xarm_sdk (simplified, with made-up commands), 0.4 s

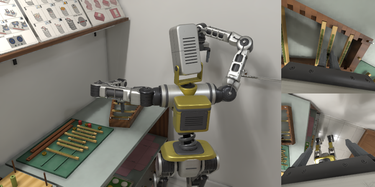R 376 -147 433, 0 0 -100, 0 -100 0, 110. L 420 357 66, 0 0 -100, -98 21 0, 11. Base. Camera -1227 342 960, 90 -6 -42, -7 -100 -1
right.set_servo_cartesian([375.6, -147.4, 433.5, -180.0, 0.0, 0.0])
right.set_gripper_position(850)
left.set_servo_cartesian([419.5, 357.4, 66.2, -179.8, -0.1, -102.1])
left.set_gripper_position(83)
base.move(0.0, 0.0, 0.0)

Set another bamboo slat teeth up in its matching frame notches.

right.set_servo_cartesian([375.7, -147.4, 433.4, -180.0, 0.0, 0.0])
left.set_servo_cartesian([420.9, 356.8, 63.5, -179.9, -0.1, -102.1])
left.set_gripper_position(0)
